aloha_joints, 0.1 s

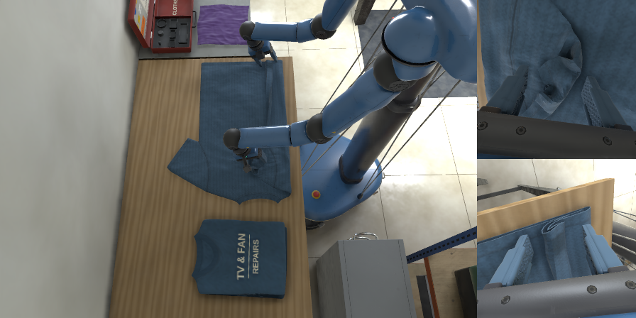R joints 17 7 69 -7 -98 -107, 354 -327 35, -40 -1 -92, -92 -1 40, 65. L joints -5 15 59 2 -96 -85, 423 176 39, -37 0 -93, 93 1 -37, 70. Torso joints 845. Base. Camera 449 789 1499, 3 -39 -92, -100 1 -3
[-0.093, 0.265, 1.033, 0.032, -1.674, -1.476, 0.75, 0.296, 0.118, 1.207, -0.123, -1.715, -1.867, 0.69, 0.845, 0.000, 0.000, 0.000]

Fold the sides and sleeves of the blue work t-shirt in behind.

[-0.102, 0.186, 1.162, 0.026, -1.643, -1.466, 0.79, 0.312, 0.049, 1.313, -0.098, -1.656, -1.883, 0.72, 0.845, 0.000, 0.000, 0.000]
